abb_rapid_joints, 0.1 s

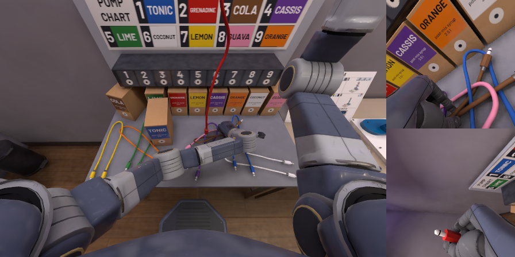R joints 11 101 -2 66 87 -82 109, 467 -41 1598, -28 88 39, 82 43 -37, 0, tips 14 42 123, 17 51 124, 6 45 62, -10 44 55, -22 42 50. L joints -39 50 -47 46 -15 -84 84, 503 -175 821, 19 13 -97, -96 -17 -21, 0, tips 15 -33 126, 17 -52 126, 6 -45 63, -10 -43 56, -22 -42 51. Torso joints 591. Base. Head 0 55. Camera 106 -2 1442, 57 0 -82, 0 -100 0
T_ROB_R: MoveAbsJ [10.8,101.4,-2.1,65.8,87.3,-81.9,109.1], vmax, fine, tool0;
T_ROB_R: g_MoveTo 0.0;
T_ROB_R: Set_thumb [13.7,42.4,123.2];
T_ROB_R: Set_index [16.8,51.1,124.5];
T_ROB_R: Set_middle [6.3,45.1,62.4];
T_ROB_R: Set_ring [-9.7,43.5,55.5];
T_ROB_R: Set_little [-22.2,41.8,50.3];
T_ROB_L: MoveAbsJ [-38.9,49.8,-46.9,45.9,-15.4,-84.3,84.0], vmax, fine, tool0;
T_ROB_L: g_MoveTo 0.0;
T_ROB_L: Set_thumb [15.5,-33.5,125.8];
T_ROB_L: Set_index [17.1,-52.1,125.8];
T_ROB_L: Set_middle [6.3,-44.9,62.6];
T_ROB_L: Set_ring [-10.4,-42.6,55.9];
T_ROB_L: Set_little [-21.9,-41.7,50.7];
Set_torso [591.4];
Set_base [0.0,0.0,0.0];
Set_head [0.0,55.0];

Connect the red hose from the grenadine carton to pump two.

T_ROB_R: Set_thumb [17.8,62.5,114.1];
T_ROB_R: Set_index [21.2,31.1,114.5];
T_ROB_R: Set_middle [6.3,44.7,63.3];
T_ROB_R: Set_ring [-10.2,43.1,55.6];
T_ROB_R: Set_little [-21.9,41.9,50.2];
T_ROB_L: MoveAbsJ [-39.0,49.8,-46.9,45.8,-15.5,-84.3,84.1], vmax, fine, tool0;
T_ROB_L: Set_thumb [17.5,-62.5,113.9];
T_ROB_L: Set_index [21.1,-26.7,113.3];
T_ROB_L: Set_middle [6.3,-44.6,63.2];
T_ROB_L: Set_ring [-10.7,-42.9,55.8];
T_ROB_L: Set_little [-21.3,-41.3,51.2];
Set_head [0.1,54.9];
